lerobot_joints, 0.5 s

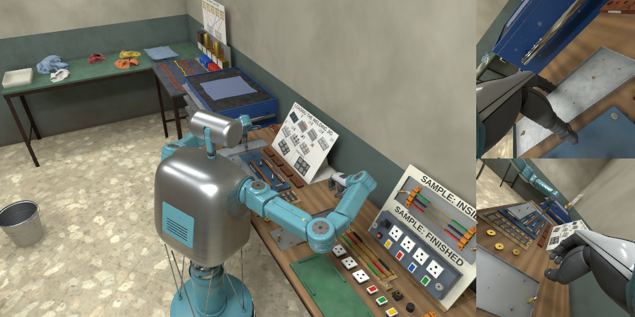R joints 100 106 -74 105 137 -72 -58, 392 -437 192, 15 21 -97, 55 79 26, 22, tips 15 29 124, 22 65 125, 4 65 125. L joints 84 26 -64 72 36 -104 94, 655 258 31, -5 -9 -99, -49 -87 11, 96, tips 15 12 123, 21 -105 124, 4 -106 125. Torso joints 202. Base. Camera -764 -845 1198, 64 51 -57, 61 -79 -4
{"right_j1.pos": 99.9, "right_j2.pos": 105.7, "right_j3.pos": -73.9, "right_j4.pos": 104.6, "right_j5.pos": 137.3, "right_j6.pos": -72.4, "right_j7.pos": -57.8, "right_grip.pos": 23, "right_thumb_x.pos": 14.9, "right_thumb_y.pos": 28.7, "right_thumb_z.pos": 124.0, "right_index_x.pos": 21.6, "right_index_y.pos": 65.5, "right_index_z.pos": 125.4, "right_middle_x.pos": 4.1, "right_middle_y.pos": 65.2, "right_middle_z.pos": 125.4, "left_j1.pos": 83.6, "left_j2.pos": 25.8, "left_j3.pos": -63.8, "left_j4.pos": 71.5, "left_j5.pos": 36.3, "left_j6.pos": -103.9, "left_j7.pos": 93.7, "left_grip.pos": 100, "left_thumb_x.pos": 15.1, "left_thumb_y.pos": 11.7, "left_thumb_z.pos": 123.2, "left_index_x.pos": 21.2, "left_index_y.pos": -105.2, "left_index_z.pos": 124.4, "left_middle_x.pos": 3.9, "left_middle_y.pos": -106.5, "left_middle_z.pos": 125.0, "t1.pos": 202.1, "forward.pos": 0.0, "left.pos": 0.0, "turn_left.pos": 0.0}

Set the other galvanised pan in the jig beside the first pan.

{"right_j1.pos": 99.9, "right_j2.pos": 105.7, "right_j3.pos": -73.9, "right_j4.pos": 104.5, "right_j5.pos": 137.3, "right_j6.pos": -72.4, "right_j7.pos": -57.8, "right_grip.pos": 23, "right_thumb_x.pos": 14.7, "right_thumb_y.pos": 28.7, "right_thumb_z.pos": 124.0, "right_index_x.pos": 21.5, "right_index_y.pos": 65.5, "right_index_z.pos": 125.4, "right_middle_x.pos": 4.0, "right_middle_y.pos": 65.4, "right_middle_z.pos": 125.4, "left_j1.pos": 83.0, "left_j2.pos": 25.7, "left_j3.pos": -67.3, "left_j4.pos": 71.4, "left_j5.pos": 30.3, "left_j6.pos": -102.3, "left_j7.pos": 95.0, "left_grip.pos": 100, "left_thumb_x.pos": 15.2, "left_thumb_y.pos": 11.3, "left_thumb_z.pos": 123.4, "left_index_x.pos": 21.5, "left_index_y.pos": -105.0, "left_index_z.pos": 124.4, "left_middle_x.pos": 3.9, "left_middle_y.pos": -106.4, "left_middle_z.pos": 125.8, "t1.pos": 202.2, "forward.pos": -0.1, "left.pos": 0.0, "turn_left.pos": 0.0}
